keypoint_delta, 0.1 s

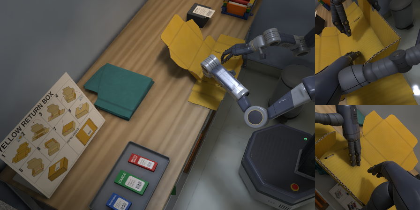R 383 1161 1158, -15 99 4, -97 -15 19, 96, tips 15 -14 122, 21 104 125, 4 107 125, -13 106 122, -28 105 102. L 255 1200 1034, -8 98 -18, -31 -19 -93, 96, tips 122 -1 31, 25 -141 100, 5 -156 99, -17 -140 102, -33 -114 94. Base. Camera 2008, -1 79 61, 100 1 0

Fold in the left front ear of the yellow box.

R472503510532488490531519496t500502501i500501499m500500500r500499500l500500500 L501511506500491489499503487t500501499i503497496m495509510r500507506l500500500 B500500500
